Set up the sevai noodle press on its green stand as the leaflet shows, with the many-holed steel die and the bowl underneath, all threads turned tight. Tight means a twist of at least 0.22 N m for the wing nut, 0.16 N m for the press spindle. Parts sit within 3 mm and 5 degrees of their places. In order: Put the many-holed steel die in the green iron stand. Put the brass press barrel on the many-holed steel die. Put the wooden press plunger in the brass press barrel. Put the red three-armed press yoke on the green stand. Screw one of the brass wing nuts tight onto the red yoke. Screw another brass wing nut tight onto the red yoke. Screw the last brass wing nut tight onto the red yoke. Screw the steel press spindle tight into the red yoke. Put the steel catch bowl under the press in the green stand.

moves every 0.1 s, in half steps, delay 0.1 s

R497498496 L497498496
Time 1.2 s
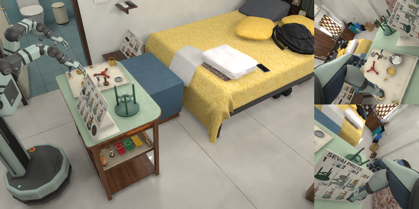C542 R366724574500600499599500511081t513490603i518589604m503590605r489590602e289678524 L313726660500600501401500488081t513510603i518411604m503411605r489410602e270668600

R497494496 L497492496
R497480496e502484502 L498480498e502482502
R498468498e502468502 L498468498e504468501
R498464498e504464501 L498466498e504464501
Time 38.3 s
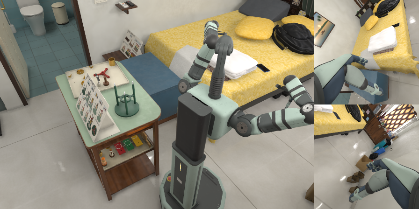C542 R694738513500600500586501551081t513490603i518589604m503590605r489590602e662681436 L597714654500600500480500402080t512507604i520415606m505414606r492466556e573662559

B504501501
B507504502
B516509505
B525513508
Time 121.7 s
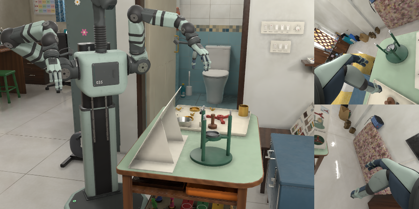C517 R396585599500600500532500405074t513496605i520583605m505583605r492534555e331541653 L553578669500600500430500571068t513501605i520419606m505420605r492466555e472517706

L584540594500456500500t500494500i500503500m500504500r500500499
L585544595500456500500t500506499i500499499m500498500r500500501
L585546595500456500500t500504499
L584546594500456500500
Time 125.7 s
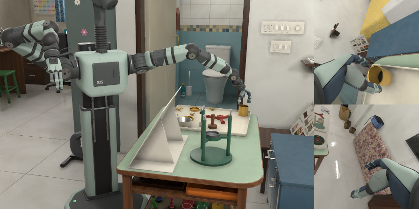C517 R397585599500600500532500405074t513496605i520583605m505583605r492534555e331541653 L630648754500600500418500443069t512502604i520420605m505420605r492466555e545568726

L499530502
L499516502
L497504501
hold
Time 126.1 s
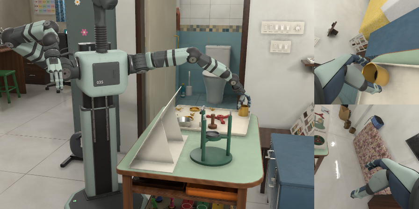C517 R397585599500600500532500405074t513496605i520583605m505583605r492534555e331541653 L630654755500600500418500443069t512502604i520420605m505420605r492466555e546572727

hold
Lt500498500i500502500m500501500
Lt500495500i500505500m500505500
Li500505500
Lt500495500i500505500m500505500
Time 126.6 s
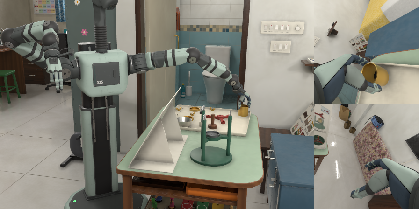C517 R397585599500600500532500405074t513496605i520583605m505583605r492534555e331541653 L630654754500600500418500443065t512500605i520422605m505421605r492466555e546572727

Lt500495500i500505500m500505500
Lt500495500i500505500m500505500
Lt500501500i500505500m500505500
Lt500501500i500501500m500505500
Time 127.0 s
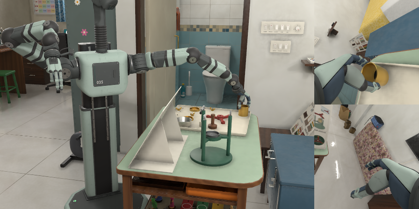C517 R397585599500600500532500405074t513496605i520583605m505583605r492534555e331541653 L630654754500600500418500443054t513495604i520429605m505428605r492466555e546572727

Lt500495500i500502500m500502499
Lt501485500i500505500m500504499r500500498
Lt501477498i499509499m500507498
Lt501477497i499509499m500509498r500500497
Li499511499m500510498
Lr500500498
Lr500500498
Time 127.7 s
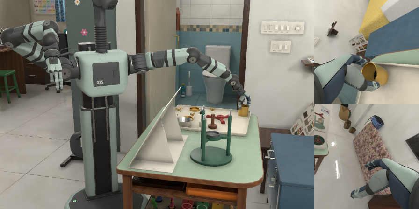C517 R397585599500600500532500405074t513496605i520583605m505583605r492534555e331541653 L630654754500600500418500443051t513493604i520430605m505429605r492466552e546572727

Lr500500498
hold
L497492501r500500498
L495466494
L490434483501504498500
L476410454501508498500r500499499
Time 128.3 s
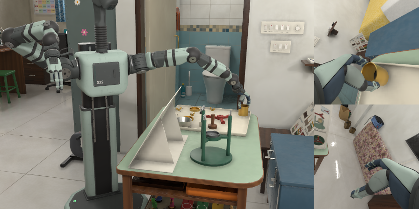C517 R397585599500600500532500405074t513496605i520583605m505583605r492534555e331541653 L630653754500600500418500443051t513493604i520430605m505429605r492466549e546571726

L459402428500510500500
L449408405500514500500e448416431
L444424394500516500500
L443438388500516500500r500499499
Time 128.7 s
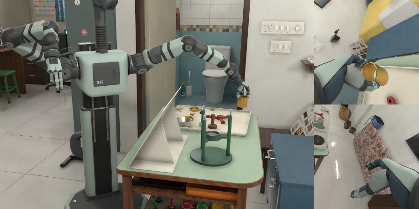C517 R397585599500600500532500405074t513496605i520583605m505583605r492534555e331541653 L623635741500600500414500449051t513493604i520430605m505429605r492465548e538553716

L441446387500516500500
L438452385500518500500
L438456382501518503500
L439460381501518503500
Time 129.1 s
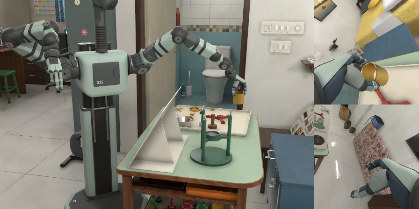C517 R397585599500600500532500405074t513496605i520583605m505583605r492534555e331541653 L612624717501600500408501460051t513493604i520430605m505429605r492464547e524541703

L439464381500518500500
L439466381500518500500
L439468381500518500500
L439470381500518500500
